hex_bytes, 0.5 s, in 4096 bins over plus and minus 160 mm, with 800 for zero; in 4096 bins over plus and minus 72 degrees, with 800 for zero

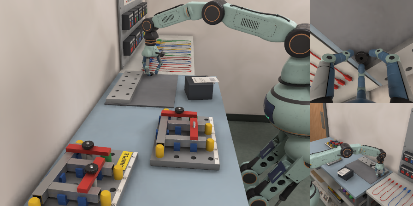R -24 491 1506, -1 100 0, -98 -1 -21, 43, tips 0 -29 147, 25 15 147, -25 15 147. Base. Camera 1370, 0 41 91, 100 0 0

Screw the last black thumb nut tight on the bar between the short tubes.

8027FF821800800800C6E80084E8007B87DF7FF83F7D2800800800800
